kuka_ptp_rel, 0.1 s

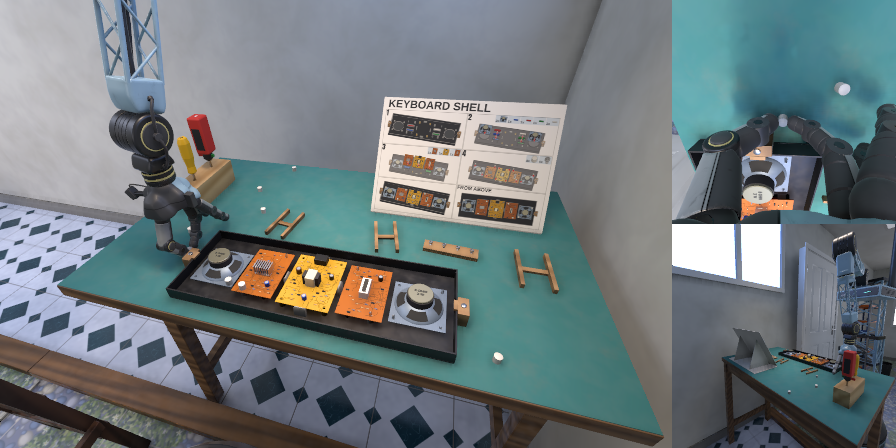R joints -21 79 7 116 26 -16 -15, 437 205 24, 0 0 -100, 98 22 0, 10, tips 0 -19 176, 30 120 161, 0 14 178, -30 117 164. Torso joints 910. Base. Camera 87 -413 523, 69 41 -60, 48 -88 -4

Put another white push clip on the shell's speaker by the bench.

PTP_REL {A1 -0.03, A2 -0.94, A3 0.00, A4 0.85, A5 0.06, A6 0.08, A7 0.07}
GRIP(0.0)
